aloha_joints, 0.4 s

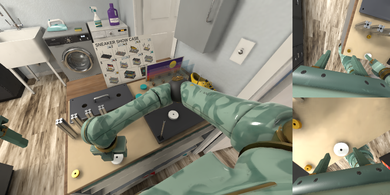R joints 73 11 -94 111 102 -110 160, 308 19 917, -1 0 -100, -39 -92 0, 72. L joints 130 58 -121 124 134 -95 89, 381 261 1100, 0 -1 -100, 0 -100 1, 66. Torso joints 376. Base. Head -26 47. Camera 125 -34 1413, 61 -30 -73, -43 -90 0
[2.276, 1.018, -2.113, 2.170, 2.333, -1.665, 1.547, 0.60, 1.268, 0.184, -1.645, 1.941, 1.784, -1.914, 2.788, 0.65, 0.376, 0.000, 0.000, 0.000, -0.449, 0.822]

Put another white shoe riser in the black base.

[2.278, 1.018, -2.113, 2.170, 2.336, -1.667, 1.547, 0.60, 1.186, 0.183, -1.657, 1.891, 1.687, -1.891, 2.738, 0.65, 0.376, 0.000, 0.000, 0.000, -0.448, 0.822]
